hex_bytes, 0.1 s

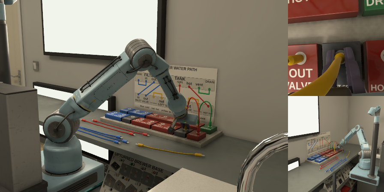R 213 411 1313, 33 77 55, 86 0 -51, 12. Base. Camera 474, 0 19 98, 100 -2 0

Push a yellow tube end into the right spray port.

800800800800800800951800800800
